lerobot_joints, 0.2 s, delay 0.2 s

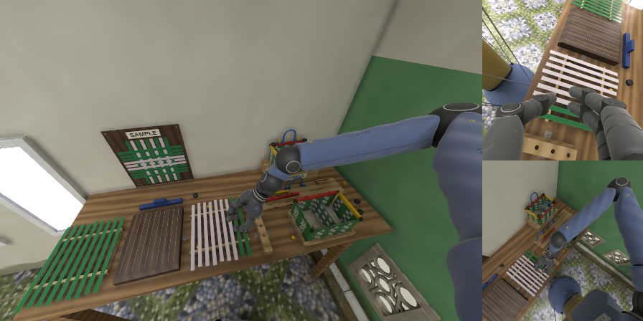R joints 94 37 -111 132 -44 -4 150, 489 37 191, -11 50 -86, 88 45 14, 20, tips 0 -22 177, 15 20 178, -15 21 178. Torso joints 801. Base. Camera 142 -3 826, 76 3 -65, 4 -100 0
{"j1.pos": 93.5, "j2.pos": 37.2, "j3.pos": -110.8, "j4.pos": 132.4, "j5.pos": -44.0, "j6.pos": -4.3, "j7.pos": 150.3, "grip.pos": 13, "thumb_x.pos": 0.0, "thumb_y.pos": -22.5, "thumb_z.pos": 176.9, "index_x.pos": 15.2, "index_y.pos": 20.4, "index_z.pos": 178.4, "middle_x.pos": -15.2, "middle_y.pos": 20.6, "middle_z.pos": 178.2, "t1.pos": 800.9, "forward.pos": 0.0, "left.pos": 0.0, "turn_left.pos": 0.0}

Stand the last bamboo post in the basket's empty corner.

{"j1.pos": 96.3, "j2.pos": 35.3, "j3.pos": -112.1, "j4.pos": 134.2, "j5.pos": -49.7, "j6.pos": -5.3, "j7.pos": 150.7, "grip.pos": 13, "thumb_x.pos": 0.0, "thumb_y.pos": -21.9, "thumb_z.pos": 177.2, "index_x.pos": 15.2, "index_y.pos": 20.5, "index_z.pos": 178.5, "middle_x.pos": -15.2, "middle_y.pos": 20.5, "middle_z.pos": 178.3, "t1.pos": 800.9, "forward.pos": 0.0, "left.pos": 0.0, "turn_left.pos": 0.0}
